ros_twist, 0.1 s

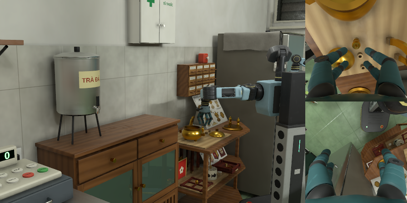R 218 -299 371, 0 0 -100, 0 100 0, 112, tips 19 -66 131, 19 66 131, -19 66 131, -19 -66 131. L 393 378 109, 0 0 -100, 96 30 0, 38, tips 19 27 131, 19 -27 131, -19 -27 131, -19 27 131. Base. Camera -1697 1624 676, 92 -36 -17, -37 -93 0

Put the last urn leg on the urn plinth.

right_twist: {linear: {x: 0.000, y: 0.000, z: 0.000}, angular: {x: 0.00, y: 0.00, z: 0.00}}
right_gripper: {position: 0.112}
right_thumb: {thumb_x: 0.000, thumb_y: 0.000, thumb_z: 0.000}
right_index: {index_x: 0.000, index_y: 0.000, index_z: 0.000}
right_middle: {middle_x: 0.000, middle_y: 0.000, middle_z: 0.000}
right_ring: {ring_x: 0.000, ring_y: 0.000, ring_z: 0.000}
left_twist: {linear: {x: 0.006, y: -0.003, z: -0.096}, angular: {x: 0.00, y: 0.00, z: 0.00}}
left_gripper: {position: 0.024}
left_thumb: {thumb_x: 0.000, thumb_y: -0.060, thumb_z: 0.000}
left_index: {index_x: 0.000, index_y: 0.061, index_z: 0.000}
left_middle: {middle_x: 0.000, middle_y: 0.061, middle_z: 0.000}
left_ring: {ring_x: 0.000, ring_y: -0.055, ring_z: 0.000}
cmd_vel: {linear: {x: 0.000, y: 0.000}, angular: {z: 0.00}}
